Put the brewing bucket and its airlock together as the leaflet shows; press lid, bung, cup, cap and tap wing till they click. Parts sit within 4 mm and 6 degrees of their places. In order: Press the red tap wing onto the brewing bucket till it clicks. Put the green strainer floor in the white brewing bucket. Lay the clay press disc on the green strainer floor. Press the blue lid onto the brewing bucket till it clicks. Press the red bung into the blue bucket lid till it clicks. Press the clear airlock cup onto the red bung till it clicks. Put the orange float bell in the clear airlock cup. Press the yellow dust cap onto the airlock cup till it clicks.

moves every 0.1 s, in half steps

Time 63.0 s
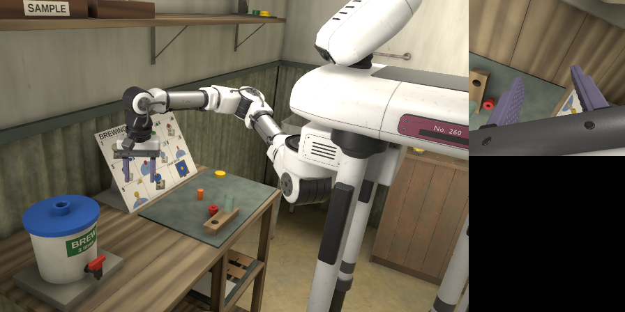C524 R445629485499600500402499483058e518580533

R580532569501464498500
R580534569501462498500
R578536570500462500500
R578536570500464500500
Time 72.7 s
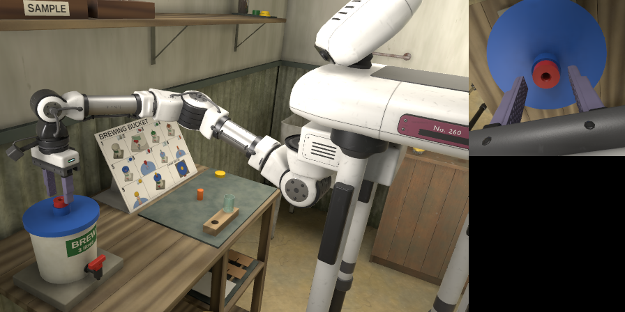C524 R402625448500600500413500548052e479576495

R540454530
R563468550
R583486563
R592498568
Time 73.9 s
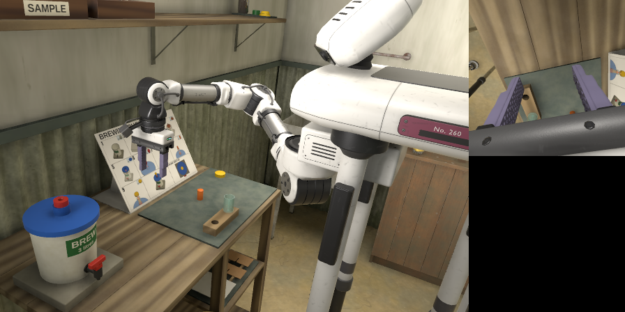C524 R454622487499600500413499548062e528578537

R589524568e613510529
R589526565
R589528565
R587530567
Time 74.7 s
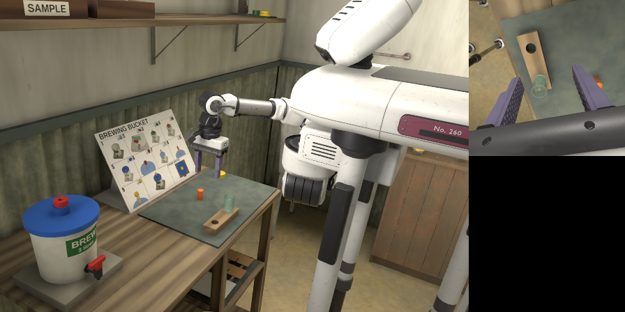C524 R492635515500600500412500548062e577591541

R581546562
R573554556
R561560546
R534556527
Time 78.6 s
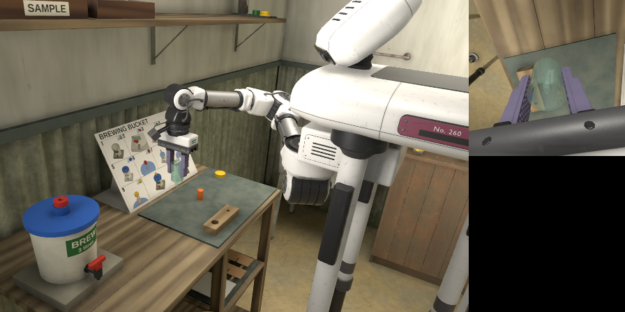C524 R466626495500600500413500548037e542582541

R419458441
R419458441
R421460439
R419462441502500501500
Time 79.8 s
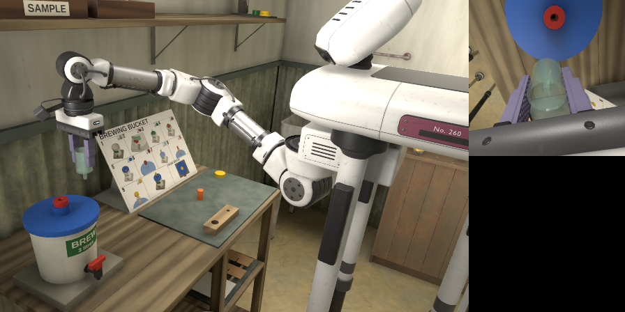C524 R413604455501600500413501549037e486569501

R435508453
R455526467
R477538487
R492538497
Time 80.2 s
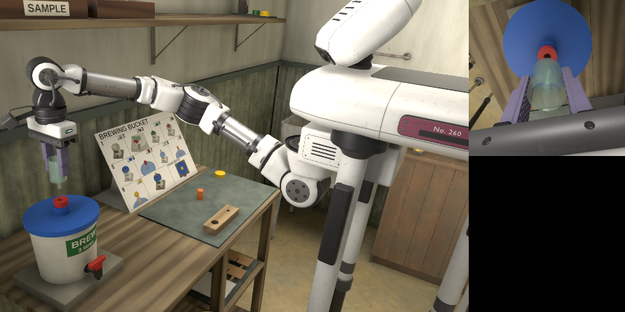C524 R403608447500600500412500548037e479572491

R500524500
hold
hold
hold
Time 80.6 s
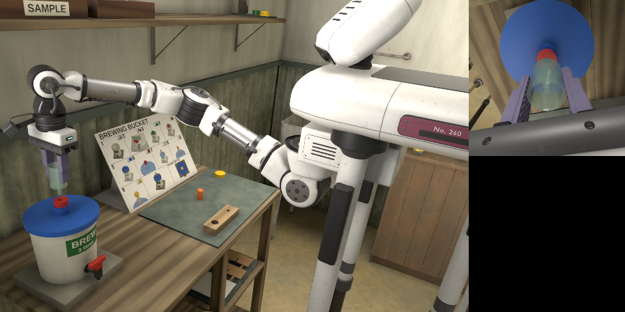C524 R403611447500600500413500548037e478573492

R500510503
R502520501
R502522501
R502520501
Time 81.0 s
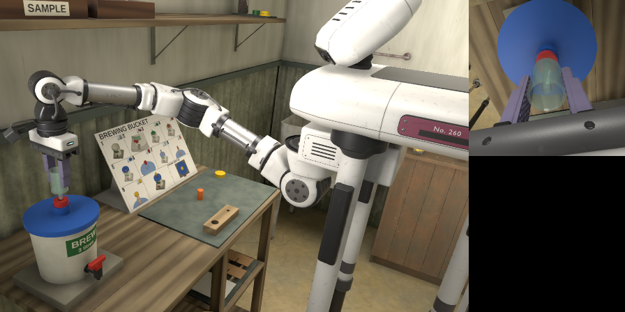C524 R403615448500600500412500548037e479575493

R500524500
R500530500
R500534500
R500536500
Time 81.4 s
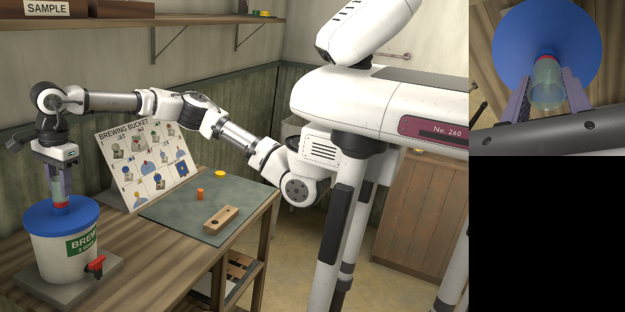C524 R403621448500600500413500548037e478577495

R500532500
R502540501
R502542501
hold
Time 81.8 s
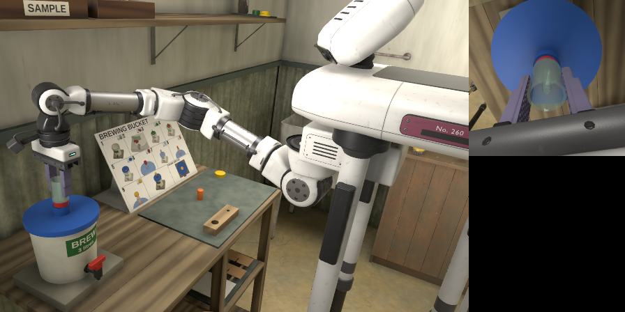C524 R403621448498600500413499549037e478578495

R502542501
hold
R502540501
R502528501
R500516500
R502506501
R502496501
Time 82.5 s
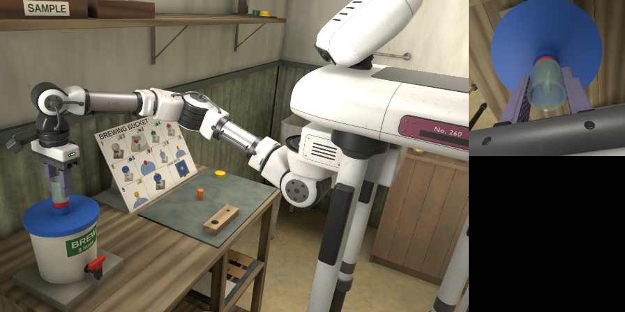C524 R403621448499600500413499549037e478578495

R502494501
hold
hold
R503494500501500498519
hold
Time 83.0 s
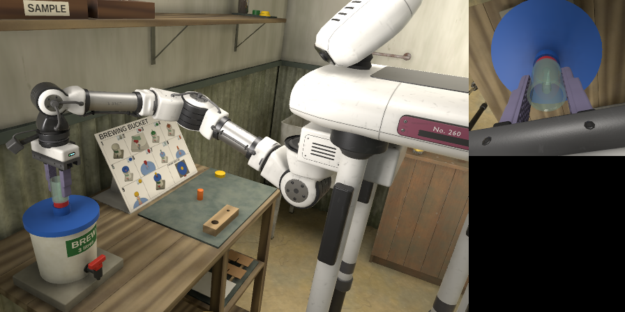C524 R403621448499600500413499549037e479577495

hold
R500496500
hold
hold
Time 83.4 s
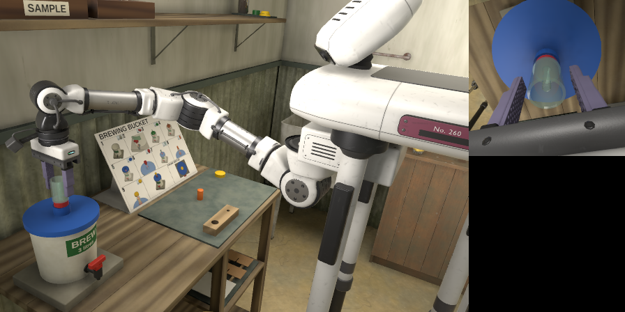C524 R403620448500600500413500549056e478577495

hold
hold
R500476500
R500452500
R502434501
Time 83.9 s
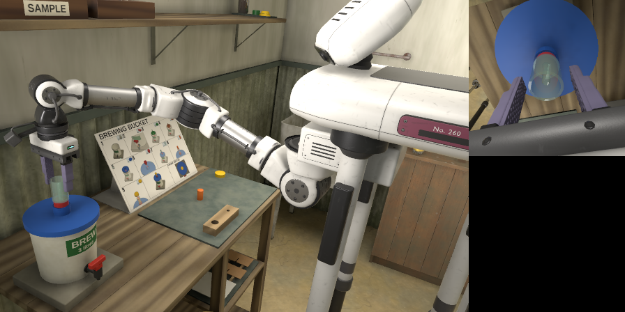C524 R403615448500600500413500548056e478575493

R505434507
R522452530
R540476555
R554496576
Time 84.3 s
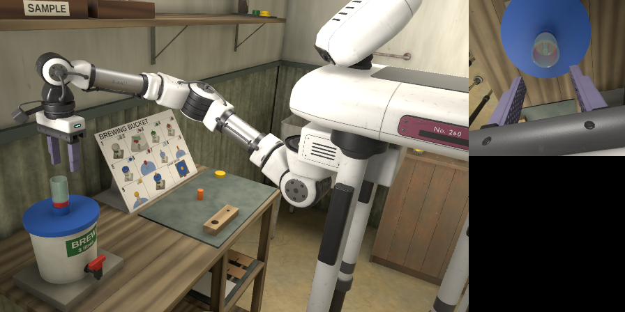C524 R407605454500600500413500548056e483570497

R561510584
R562520585
R564526584498500499491
R562528583
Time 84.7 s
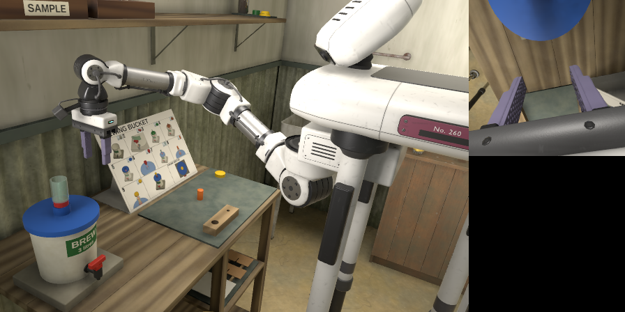C524 R421608472499600500413499548056e497571515

R561530584
R561532584
R561536584
R562536583
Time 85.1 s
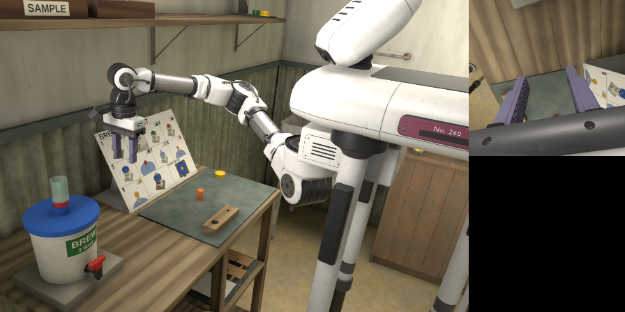C524 R434615490499600500413500549047e513575529

R560536581
R559538583
R558540582
R559542580
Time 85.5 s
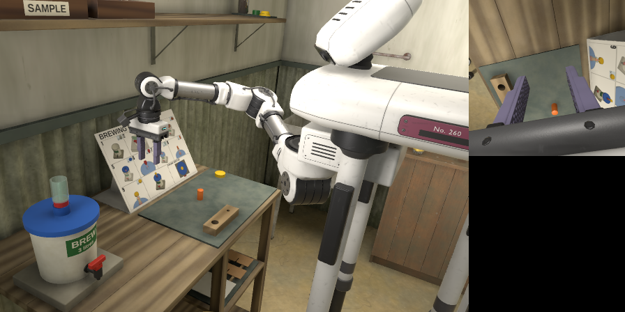C524 R447624508500600500413500549047e530581538

R559542580
R559544580
R559546580
R557546579
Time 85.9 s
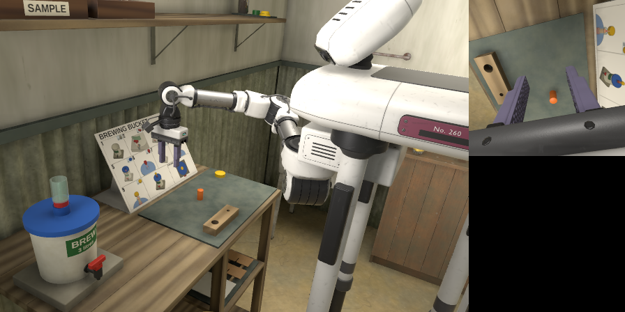C524 R458632523500600500413500548047e547587543

R557548579
R556550578
R555552575
R555556575
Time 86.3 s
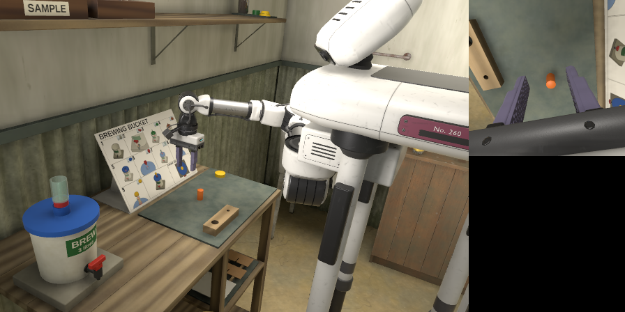C524 R471644542500600499413500549047e561594545

R552560572
R546564565
R537566553
R522558530502500501500
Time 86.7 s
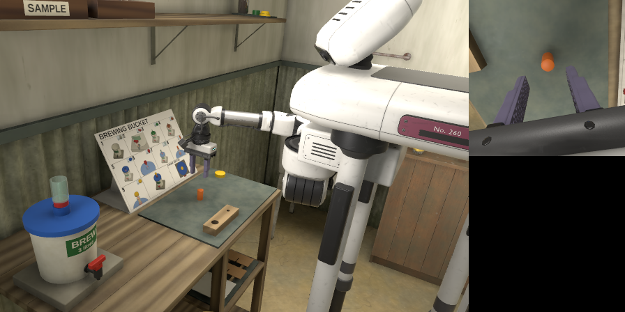C524 R481658556500600499413501549047e570602544

R510544510
R502524501
hold
R498500499
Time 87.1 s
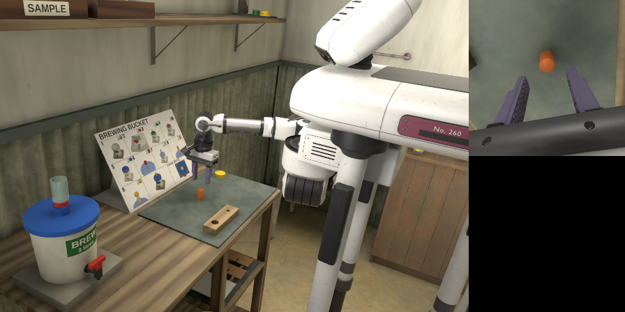C524 R483664557500600500413500549047e572605544

hold
hold
hold
R500516500
R498532499
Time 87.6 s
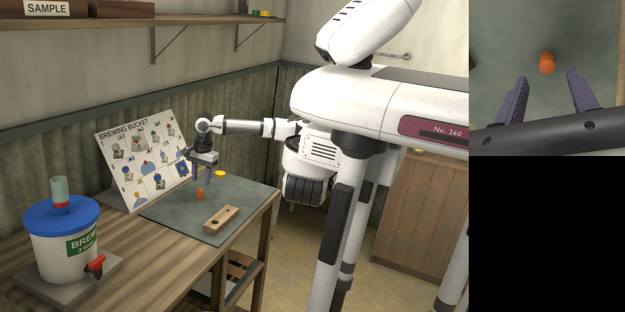C524 R483665557500600500413500549047e572605544

R498540499
R500538500
R500530500
R500520500500500500460
